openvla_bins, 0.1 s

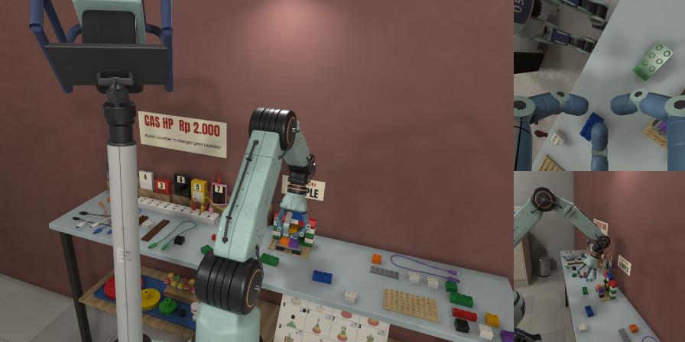R 106 221 1241, -17 98 2, 31 4 95, 27, tips 0 -21 133, 19 11 133, -18 11 133. Base. Camera 829, 4 -92 -39

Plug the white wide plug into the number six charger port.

128 128 128 128 128 128 47 128 128 128 128 128 128 128 128 128 130 135 128
